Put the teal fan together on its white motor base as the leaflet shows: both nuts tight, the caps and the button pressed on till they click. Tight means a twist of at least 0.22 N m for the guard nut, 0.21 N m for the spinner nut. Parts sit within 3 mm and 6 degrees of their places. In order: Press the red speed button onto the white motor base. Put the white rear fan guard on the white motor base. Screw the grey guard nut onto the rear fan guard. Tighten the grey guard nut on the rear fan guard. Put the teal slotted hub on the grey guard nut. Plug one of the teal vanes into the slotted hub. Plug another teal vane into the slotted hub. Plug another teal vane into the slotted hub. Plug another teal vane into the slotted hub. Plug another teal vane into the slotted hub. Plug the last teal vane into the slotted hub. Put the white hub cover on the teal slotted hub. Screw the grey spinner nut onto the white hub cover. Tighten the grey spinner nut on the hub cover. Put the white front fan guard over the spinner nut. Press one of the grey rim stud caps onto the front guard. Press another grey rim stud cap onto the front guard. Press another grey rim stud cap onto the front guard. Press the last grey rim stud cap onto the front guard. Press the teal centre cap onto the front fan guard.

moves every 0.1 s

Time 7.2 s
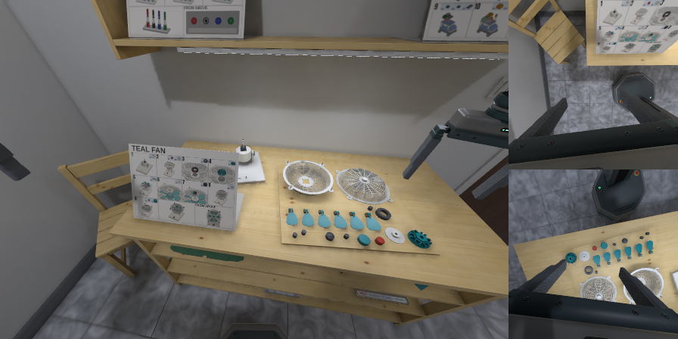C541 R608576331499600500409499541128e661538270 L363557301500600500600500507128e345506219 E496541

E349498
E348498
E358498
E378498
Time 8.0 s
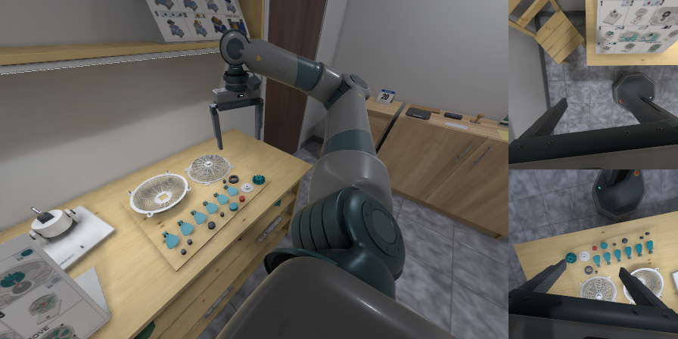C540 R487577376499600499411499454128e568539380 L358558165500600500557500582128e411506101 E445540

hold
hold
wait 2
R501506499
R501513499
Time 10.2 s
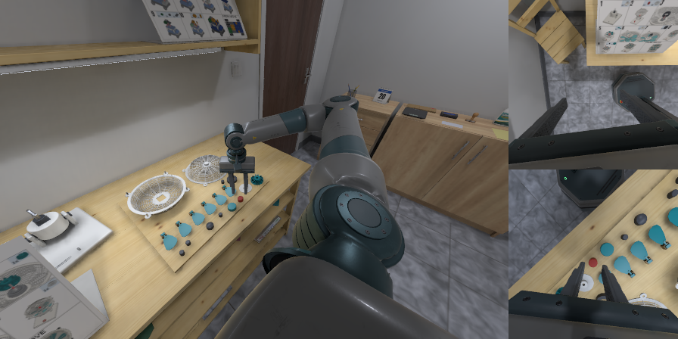C540 R485636373500600500400500502041e569553380 L359558164500600500556500583128e412506100 E444540

hold
hold
R501500500
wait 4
R501499499
hold
hold
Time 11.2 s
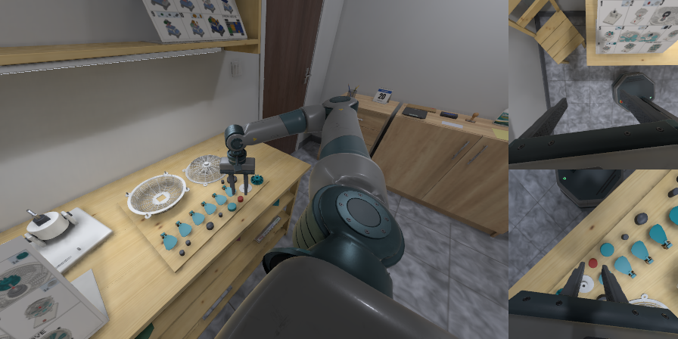C540 R485637373500600500400500503041e569553380 L359558164500600500556500583128e412506100 E444540

R501505499
R502511499
R502518499501500499500
R501521500
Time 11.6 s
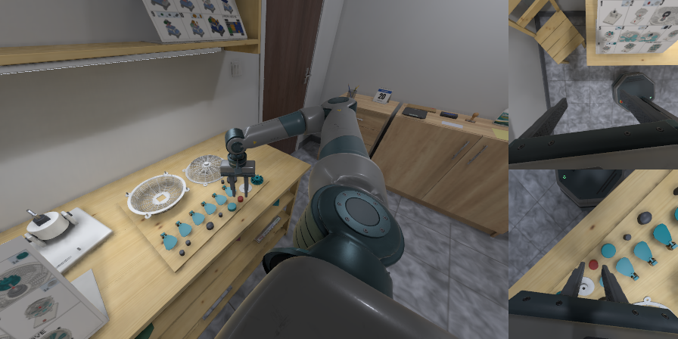C540 R486640373500600500400500503041e568554381 L358558164500600500556500583128e412506100 E444540

R501520499
R501517499
R501512499
R500508499
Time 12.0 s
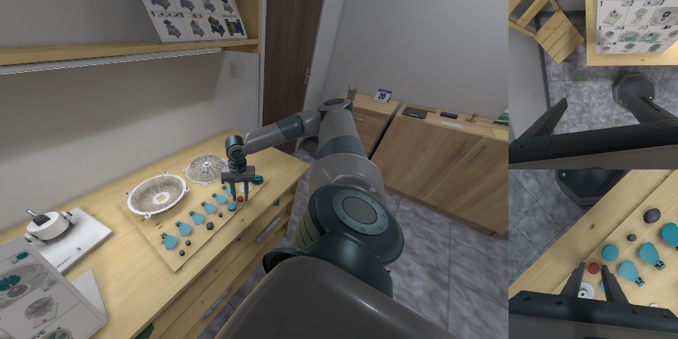C540 R486647373501600501400501503041e566555381 L359558164500600500556500583128e412506100 E444540

hold
hold
R501500500
R501499500500500500460
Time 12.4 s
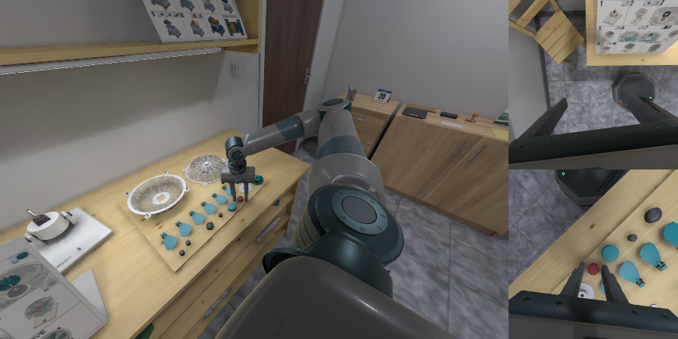C540 R486648373501600501400501503040e566556381 L359558164500600500556500583128e412506100 E444540

hold
hold
hold
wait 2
R501494499
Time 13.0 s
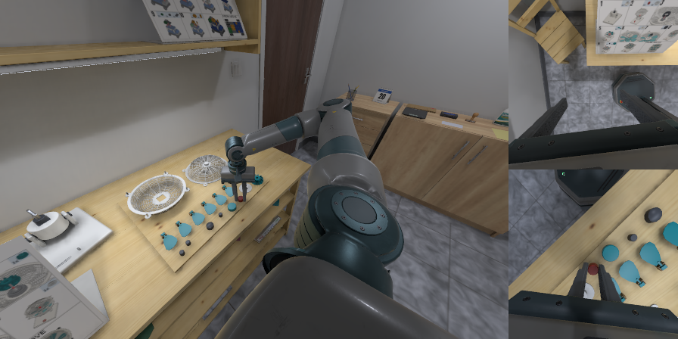C540 R486648373501600501400501503025e566556381 L359558164500600500556500583128e412506100 E444540

R501488500
R501477501
R500468503
R498461507
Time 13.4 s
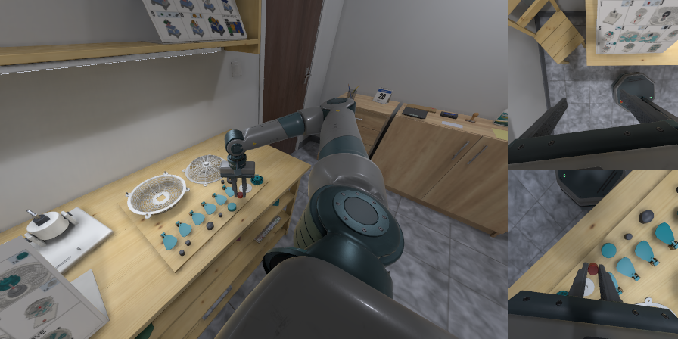C540 R486642373500600501400500503025e568554381 L359558164500600500556500583128e412506100 E444540

R498459512
R497465513
R498473511
R499484507
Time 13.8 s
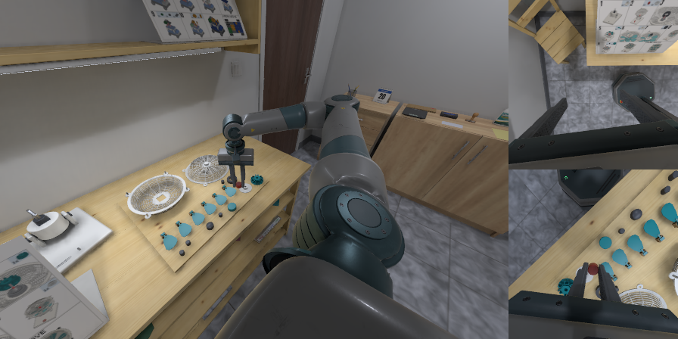C540 R485630377500600500400500503025e568552381 L358558164500600500556500583128e412506100 E444540

hold
hold
hold
hold
B501503504
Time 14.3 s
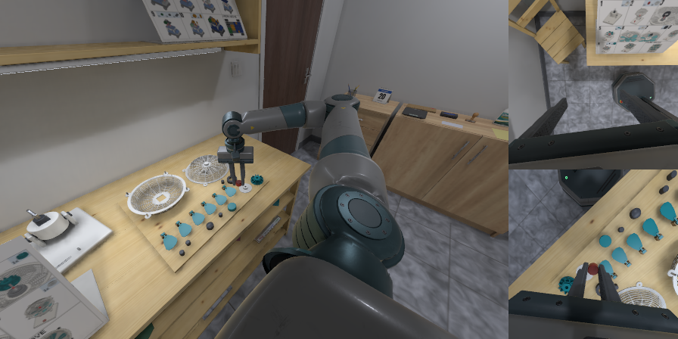C540 R484628378501600501400501503025e568552381 L359558164500600500556500583128e412506100 E444540

B504512516
B508524532
B512536546
B515546558
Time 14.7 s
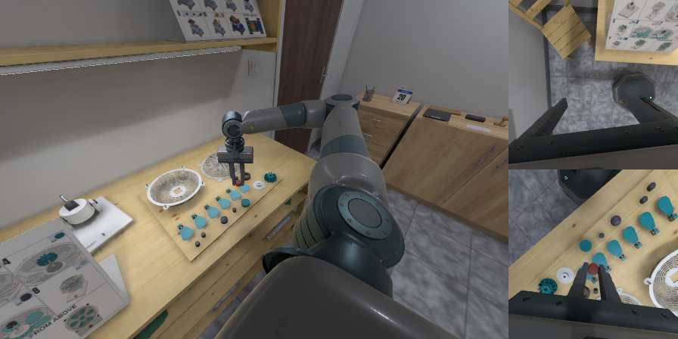C540 R483628378500600500400500503025e561552379 L358557164500600499556501583128e411506095 E444540

B516552566
B516554569
B515552567
R504499500500501501500 B514546561
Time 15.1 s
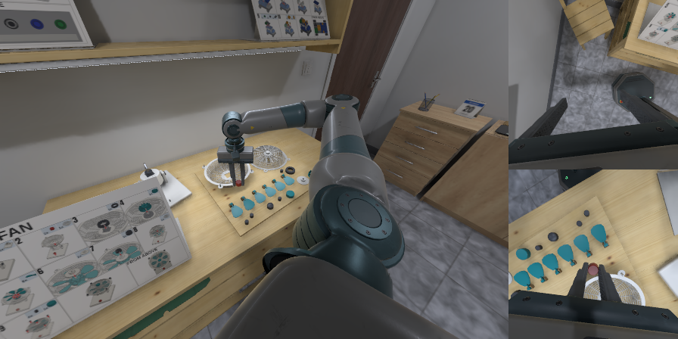C540 R485628378501600501400501503025e563552380 L359558164500600500556500583128e414506096 E444540

B512537550
R502500501 B509526536
B504514519
hold
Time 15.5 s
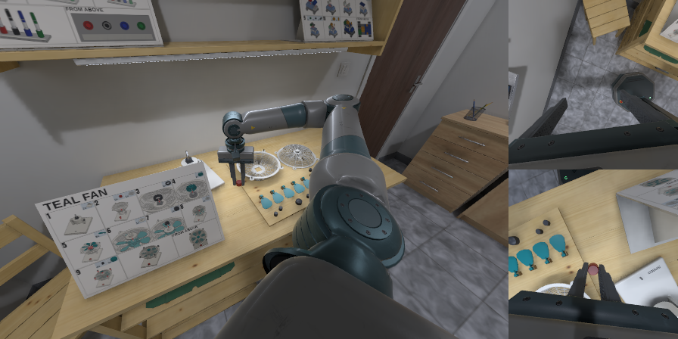C540 R485628379501600501400501504025e570552382 L359558165501600501556499583128e414506101 E444540

hold
hold
hold
hold
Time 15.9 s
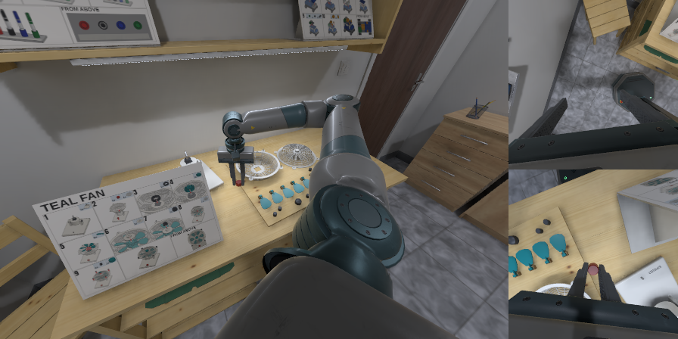C540 R484628378500600500400500504025e568552380 L358557164500600500556500583128e411506100 E444540

hold
hold
hold
hold
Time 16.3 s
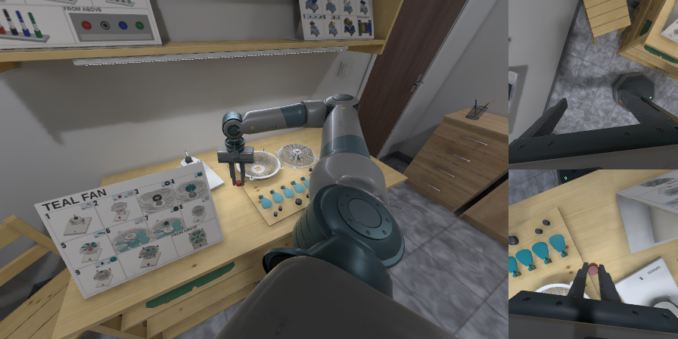C540 R484628378500600501400500504025e569552380 L359558164500600500556500583128e412506100 E444540

hold
hold
R500498499
R500493500
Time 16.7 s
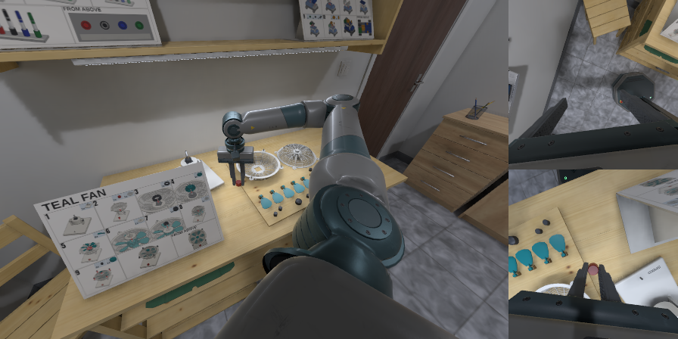C540 R484628378500600501400500504025e569552381 L359558164500600500556500583128e412506100 E444540

R498486502500501500500
R493479508500508500500
R485474516500517500500
R472475525500529500500
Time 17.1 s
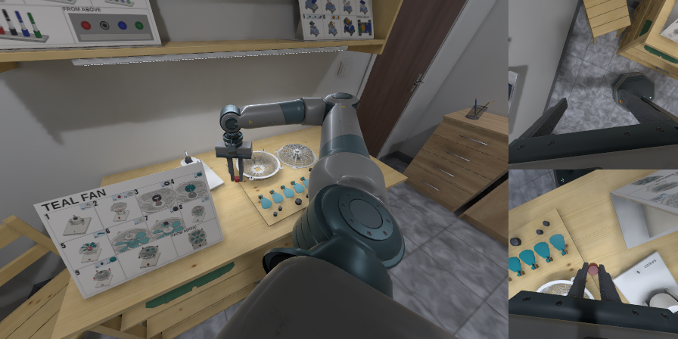C540 R483623380500600500400500509025e567551381 L358558164500600500556500583128e412506100 E444540

R458479530500537500500
R443483530501542500500e439486514
R432486525501543500500e430485513
R425491514502538500500e425484509
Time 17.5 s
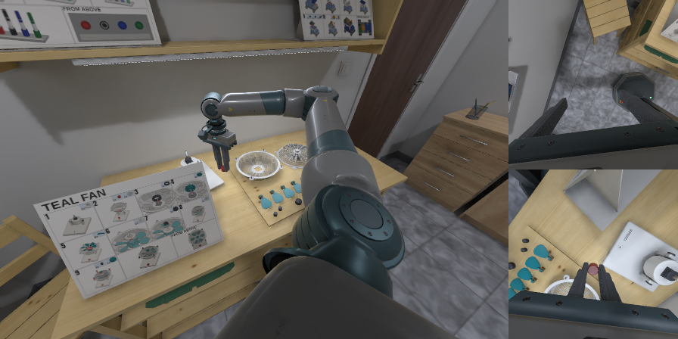C540 R468617389501600499413501549025e549546385 L358558164500600500556500583128e412506100 E444540

R425499503501531500500
R439517496501520501500
R457534493501510501500
R478544495
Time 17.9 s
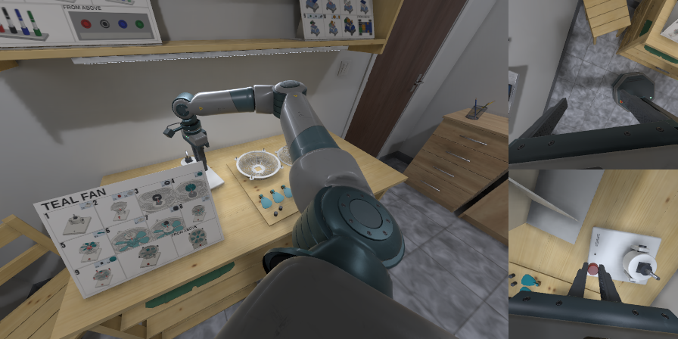C540 R444619391502600499434502575025e528544387 L359557164500600500556500583128e413506100 E444540

R491543497
R499534499
R500525499
R501516499
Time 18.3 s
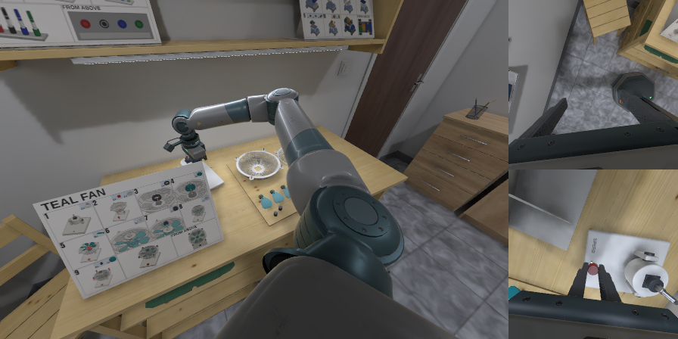C540 R441632390501600500435501576025e524550387 L359557164500600500556500583128e413506100 E444540

R501511499
hold
R501503500
hold
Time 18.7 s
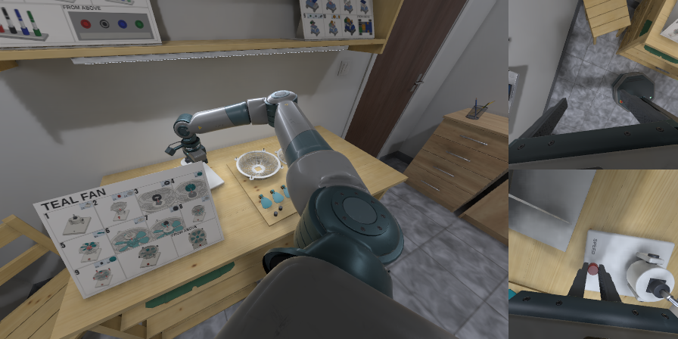C540 R441635390501600500435501576025e524551387 L359557164500600500556500583128e413506100 E444540

hold
hold
R502500499
R503500498500501500500
R504501498
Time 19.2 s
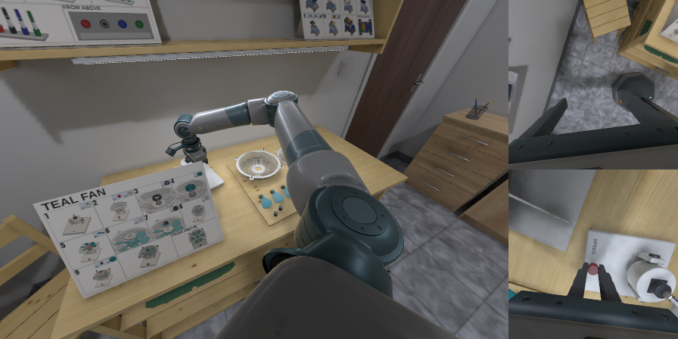C540 R442635390501600500435501576025e524551387 L359557164500600500556500583128e413506100 E444540

R504503498
R503505499
R503508499
R502510499
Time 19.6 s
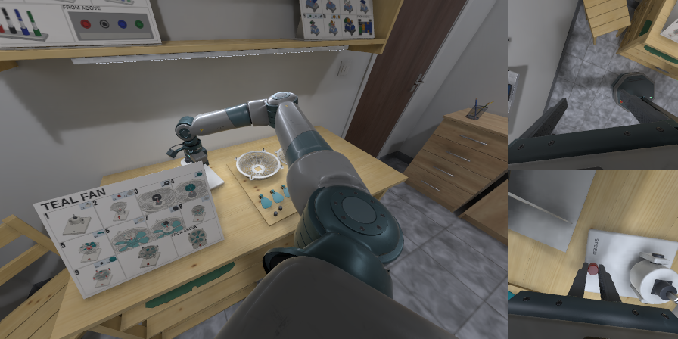C540 R442637389501600500435501576025e525552387 L359557164500600500556500583128e413506100 E444540

R502512499
R501512500
R500512500
R500512500
